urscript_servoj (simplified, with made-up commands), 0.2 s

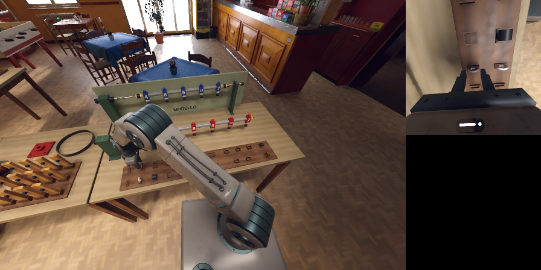R joints -53 52 1 84 -1 44 137, 411 477 62, 0 0 -100, -99 -13 0, 33. Torso joints 537. Base. Camera 1 143 765, 65 -6 -76, -9 -100 0
servoj([-0.9246, 0.9089, 0.0166, 1.4675, -0.0186, 0.7688, 2.3909])
rq_move(178)
set_torso([0.537])
set_base([0.000, 0.000, 0.0000])

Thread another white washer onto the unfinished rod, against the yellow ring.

servoj([-0.9212, 0.9359, 0.0217, 1.4628, -0.0246, 0.7456, 2.3942])
set_base([0.000, 0.000, 0.0002])
